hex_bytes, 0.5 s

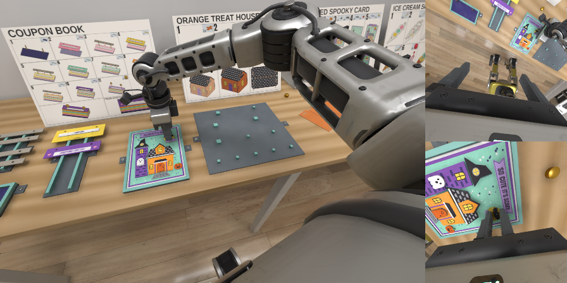R -143 387 378, 0 100 0, -23 0 97, 17. L -306 -47 127, 0 100 0, 89 0 46, 110. Base. Head -27 48. Camera 406, 0 75 67, 100 0 0

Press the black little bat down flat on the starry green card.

80280079A800800800D7D800800800800800800000800800800800800
